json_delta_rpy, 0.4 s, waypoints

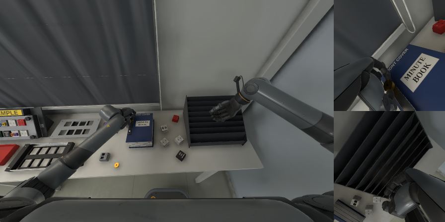R 500 -250 253, -3 87 -50, 2 -50 -87, 13, tips 17 32 123, 25 62 125, 6 61 125, -14 62 121. L 559 241 100, -1 1 -100, -97 23 1, 9, tips 17 -27 107, 25 -62 109, 6 -44 71, -13 -40 63. Base. Head 0 50. Camera 126 0 722, 64 0 -77, 0 -100 0

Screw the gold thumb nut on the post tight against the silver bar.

{"right": {"position": {"x": 0.3, "y": -0.1, "z": -0.2}, "rotation": {"roll": 0.0, "pitch": -0.1, "yaw": 0.0}, "thumb": {"thumb_x": 0.1, "thumb_y": -0.2, "thumb_z": 0.0}, "index": {"index_x": -0.5, "index_y": -0.1, "index_z": -0.1}, "middle": {"middle_x": 0.0, "middle_y": -0.2, "middle_z": -0.1}, "ring": {"ring_x": 0.2, "ring_y": 0.3, "ring_z": 0.3}}, "left": {"position": {"x": 2.1, "y": -2.7, "z": -0.2}, "rotation": {"roll": -0.5, "pitch": -0.3, "yaw": -47.7}, "grip": 0.00, "thumb": {"thumb_x": 0.6, "thumb_y": -5.2, "thumb_z": -1.9}, "index": {"index_x": 0.0, "index_y": 6.3, "index_z": -2.7}, "middle": {"middle_x": 0.0, "middle_y": 0.0, "middle_z": -4.1}, "ring": {"ring_x": 0.0, "ring_y": 0.0, "ring_z": -4.1}}}
